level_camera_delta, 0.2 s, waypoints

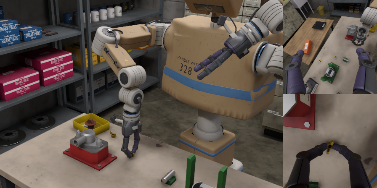R -33 710 1085, 0 100 0, 51 0 86, 9, tips 0 -13 145, 0 13 146. L 162 307 872, -78 62 -5, 10 20 98, 126, tips 0 75 146, 0 -74 147. Base. Camera 1526, 0 40 92, 100 -1 0

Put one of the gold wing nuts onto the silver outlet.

R500499500500500500491t500516493i500478489 L500500500 B500500500
